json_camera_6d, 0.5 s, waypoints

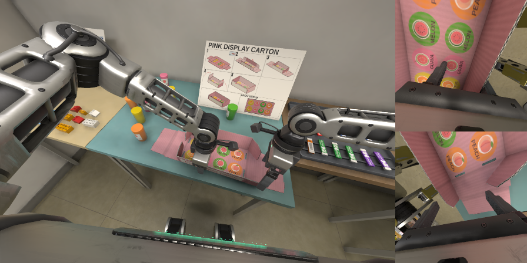R 217 131 431, -12 76 64, 49 -51 71, 110. L 23 118 504, 0 61 79, -33 75 -58, 65. Base. Head 6 52. Camera 484, 0 -62 -79
{"right": {"position": [0.217, 0.131, 0.431], "rotation": [-0.865, -0.394, 0.310, 0.487, -0.513, 0.707], "gripper": 0.110}, "left": {"position": [0.023, 0.118, 0.504], "rotation": [0.945, 0.258, -0.200, -0.326, 0.748, -0.578], "gripper": 0.065}, "base": [0.000, 0.000, 0.000], "head": [0.103, 0.909]}

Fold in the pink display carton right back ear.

{"right": {"position": [0.227, 0.138, 0.462], "rotation": [-0.815, -0.458, 0.357, 0.580, -0.640, 0.504], "gripper": 0.110}, "left": {"position": [0.023, 0.123, 0.514], "rotation": [0.945, 0.258, -0.199, -0.326, 0.732, -0.599], "gripper": 0.066}, "base": [0.000, 0.000, 0.000], "head": [0.104, 0.908]}
